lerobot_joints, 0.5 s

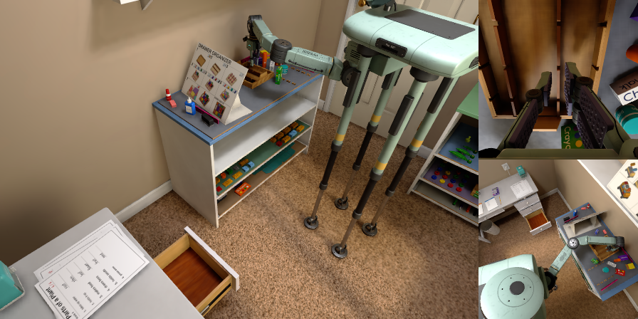R joints -44 99 91 66 81 93 -35, 854 120 846, 0 0 -100, 22 -98 0, 17. Torso joints 593. Base. Camera -555 1204 1695, 59 -41 -69, -57 -82 1
{"j1.pos": -44.0, "j2.pos": 99.1, "j3.pos": 91.0, "j4.pos": 65.6, "j5.pos": 81.4, "j6.pos": 92.7, "j7.pos": -34.6, "grip.pos": 14, "t1.pos": 593.4, "forward.pos": 0.0, "left.pos": 0.0, "turn_left.pos": 0.0}

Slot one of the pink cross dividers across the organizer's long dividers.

{"j1.pos": -43.7, "j2.pos": 99.3, "j3.pos": 90.9, "j4.pos": 65.1, "j5.pos": 81.2, "j6.pos": 93.0, "j7.pos": -34.3, "grip.pos": 14, "t1.pos": 593.6, "forward.pos": 0.3, "left.pos": 1.4, "turn_left.pos": 0.0}
